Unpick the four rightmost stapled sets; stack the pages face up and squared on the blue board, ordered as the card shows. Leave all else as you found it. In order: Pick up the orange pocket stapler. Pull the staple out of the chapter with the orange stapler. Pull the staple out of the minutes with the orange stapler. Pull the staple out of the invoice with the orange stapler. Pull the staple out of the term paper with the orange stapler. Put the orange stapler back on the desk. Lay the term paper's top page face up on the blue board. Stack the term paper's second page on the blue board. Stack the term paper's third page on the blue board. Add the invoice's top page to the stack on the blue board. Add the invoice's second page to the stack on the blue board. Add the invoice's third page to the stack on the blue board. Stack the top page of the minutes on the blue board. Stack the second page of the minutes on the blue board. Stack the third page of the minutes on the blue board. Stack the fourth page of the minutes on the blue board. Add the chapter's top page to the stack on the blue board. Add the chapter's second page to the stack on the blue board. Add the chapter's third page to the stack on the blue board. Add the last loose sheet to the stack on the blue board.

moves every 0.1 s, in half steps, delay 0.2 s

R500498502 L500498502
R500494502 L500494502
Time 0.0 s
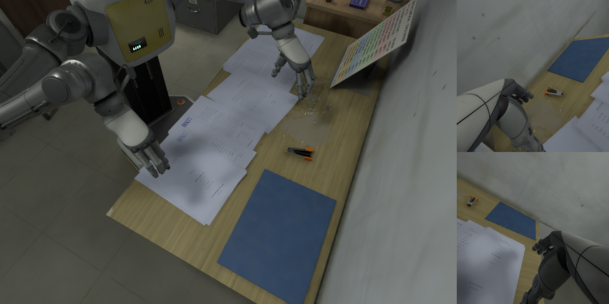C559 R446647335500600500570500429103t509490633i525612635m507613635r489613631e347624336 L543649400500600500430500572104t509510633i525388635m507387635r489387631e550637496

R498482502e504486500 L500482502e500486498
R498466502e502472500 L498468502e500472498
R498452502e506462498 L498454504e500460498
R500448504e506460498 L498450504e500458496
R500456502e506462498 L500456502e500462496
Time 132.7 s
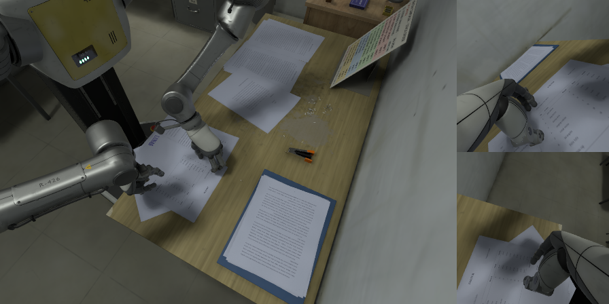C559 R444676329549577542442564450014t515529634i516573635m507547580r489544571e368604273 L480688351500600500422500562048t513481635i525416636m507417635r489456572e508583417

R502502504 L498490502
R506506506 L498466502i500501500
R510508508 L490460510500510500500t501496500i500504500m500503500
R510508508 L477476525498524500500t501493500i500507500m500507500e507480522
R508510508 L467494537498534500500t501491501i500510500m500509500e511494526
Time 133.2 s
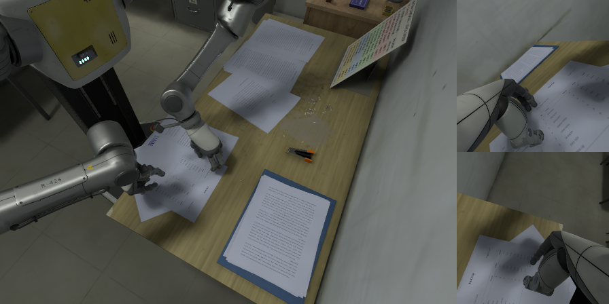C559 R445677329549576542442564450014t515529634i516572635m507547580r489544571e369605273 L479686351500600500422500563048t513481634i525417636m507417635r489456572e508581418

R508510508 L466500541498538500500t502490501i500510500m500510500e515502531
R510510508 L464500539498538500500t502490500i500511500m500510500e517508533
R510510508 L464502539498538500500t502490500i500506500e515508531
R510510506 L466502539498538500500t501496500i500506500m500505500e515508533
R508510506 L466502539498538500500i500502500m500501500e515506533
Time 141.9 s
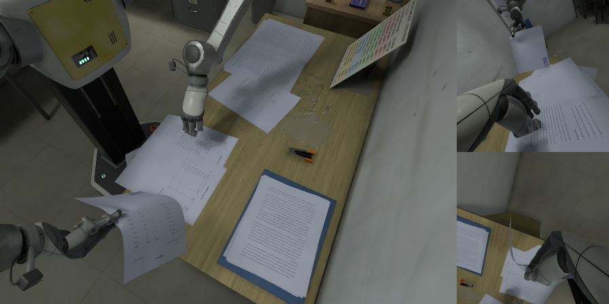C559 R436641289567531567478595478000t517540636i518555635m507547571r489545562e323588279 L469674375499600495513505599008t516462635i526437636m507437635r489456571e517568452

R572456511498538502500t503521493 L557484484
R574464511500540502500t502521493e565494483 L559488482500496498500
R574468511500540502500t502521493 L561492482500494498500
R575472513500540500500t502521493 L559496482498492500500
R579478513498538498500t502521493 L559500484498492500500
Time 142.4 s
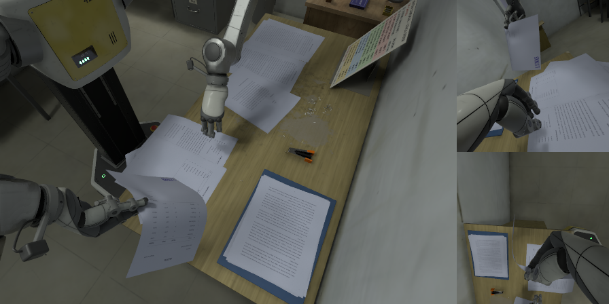C559 R455626291583536542468593484000t517540636i518555635m507548568r489547560e335585275 L484670370499600495510505599008t516462635i526437636m507437635r489456571e516563457

R583484515498538496500t502521493 L561502484500492500500
R585492517498540494500t502521493 L561500482500492498500
R587502517498540492500t502521493 L559500482500492498500
R591508516498538490500t502521493 L557500484498492500500
R593516518498538488500t502521493 L559500484498492500500
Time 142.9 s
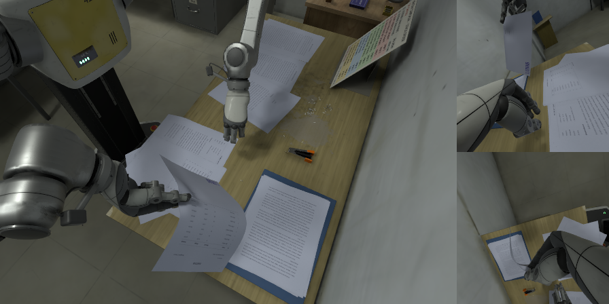C559 R477622292593534511466594495000t517540636i518555635m507548568r489547560e356584273 L500670364500600495503505600008t516462635i526437636m507437635r489456571e517565457

R595524520497538486500t502521493 L561500484500492498500
R597536522495536482500t502521493 L559500482500492498500
R597544522495534480500t502521493 L559500482500492500500
R597548522495534480500t502521493 L559502482498492500500
R597548522495534480500t502521493 L559500482498494498500
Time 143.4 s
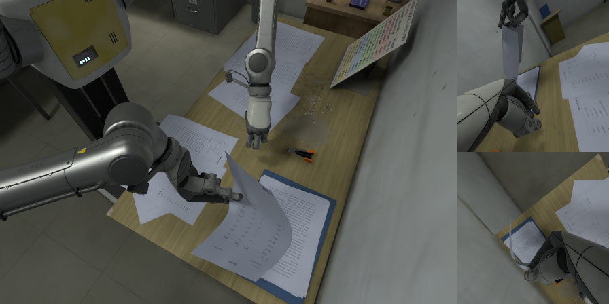C559 R502627295595522479478597502000t517540636i518555635m507548568r489547560e384587276 L516670359500600495497505600008t516462635i526437636m507437635r489456571e517567456

R599550522493534480500t502521493 L559500482500492498500
R583556521495530484500t502521493 L559498482500492498500
R541576516498518490500t502521493e562552544 L557500482500492498500
R496594512t502521493e517556517 L557500482500492498500
R474602509502502502500t502521493e498556506 L557498480500492500500
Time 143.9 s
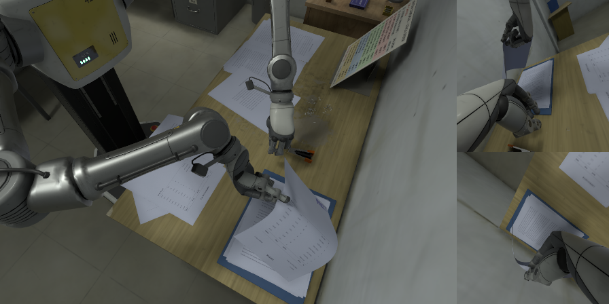C559 R528639299587505452495600502000t517540636i518555635m507548568r489547560e412599288 L533671354500600495490505599008t516462635i526437636m507437635r489456571e518570451

R468602509504500506500t502521493 L557498478500492498500
R470598513506500512500t502521493 L559500480498492498500
R471590515509500516500t502521493 L551500484498494498500e501532472
R469580515511500518500t502521493 L530498493e501524482
R468568513511500522500t502521493 L508498498500498498500e502518490
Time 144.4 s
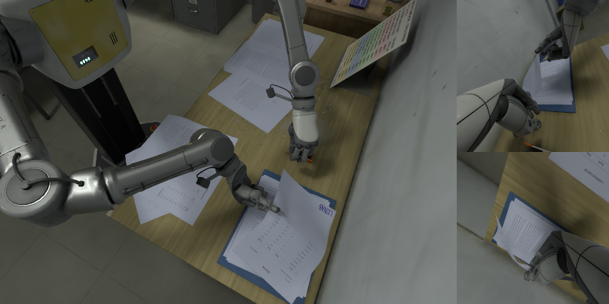C559 R525664302586508449493600504000t517540636i518555635m507548568r489547560e413612291 L549671349501600495483505598008t516462635i526437636m507437635r489456571e517575445

R470552513515500525500t502521493
R474536513517500527500t502522493 L494498490
R476524513515500525500t502522493 L484498451
R480512511513500520500t502522493 L477498425
R488504504t502521493 L480498445
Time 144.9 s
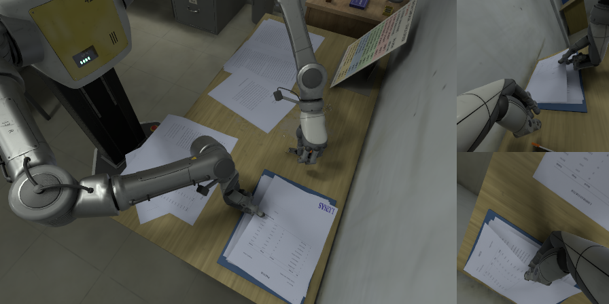C559 R517682306582531451474595516000t517540636i518554635m507548568r489547560e413617292 L552671347501600495481506598008t516462635i526437636m507437635r489456571e517578443

Rt502521493 L489496480
Rt502521493
Rt502521493
Rt502521493
Rt502521493
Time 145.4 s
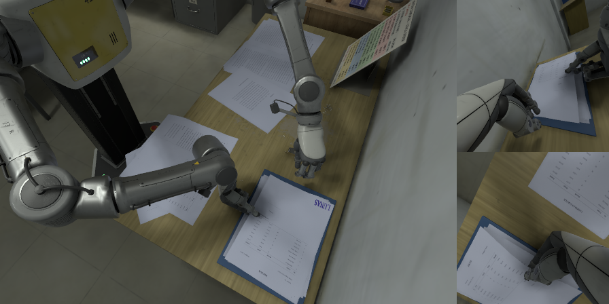C559 R515684307578540453465591521000t517540636i518555635m507548568r489547560e413617292 L549671336501600495481505598008t516462635i526437636m507437635r489456571e515578433

R496500500t502521493
Rt502521493 L496496502
R496498500t502521493
Rt502521493
Rt502521493
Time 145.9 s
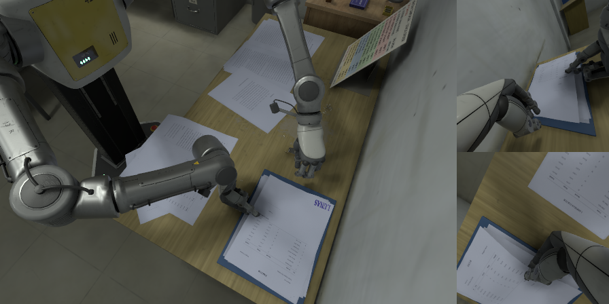C559 R514684307578540453466592521000t517540636i518554635m507548568r489547560e413618292 L549671336501600495482506598008t516462635i526437636m507437635r489456571e515578433

Rt502521493 L498498500
Rt502521493 L491500472
Rt502521493 L480500437
Rt502521493 L471508411
Rt502521493 L470516409
